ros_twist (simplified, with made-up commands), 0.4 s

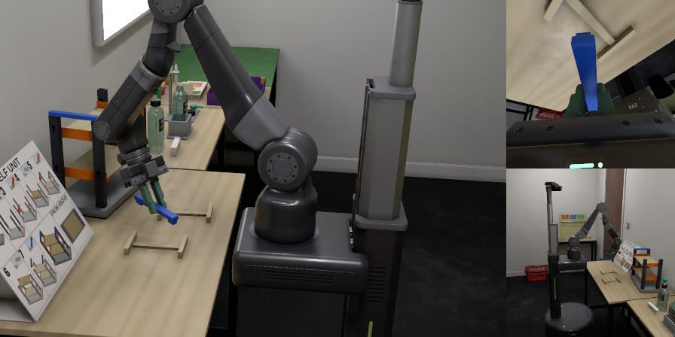R 384 -89 921, -40 24 -89, -64 -77 8, 19. Base. Camera 36 1462 1669, 7 -92 -37, -100 -8 3

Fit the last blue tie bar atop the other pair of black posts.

twist: {linear: {x: 0.110, y: -0.232, z: 0.116}, angular: {x: -0.16, y: -0.07, z: -1.26}}
gripper: {position: 0.000}
cmd_vel: {linear: {x: 0.000, y: 0.000}, angular: {z: 0.000}}
